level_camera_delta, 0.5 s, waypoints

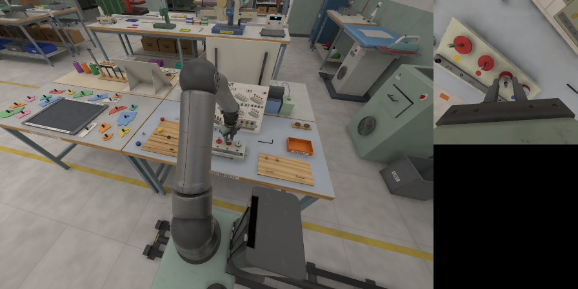R 72 660 592, 0 100 0, 86 0 51, 29. Base. Camera 736, 0 77 64, 100 0 0

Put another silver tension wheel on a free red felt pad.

R500513499500500500493
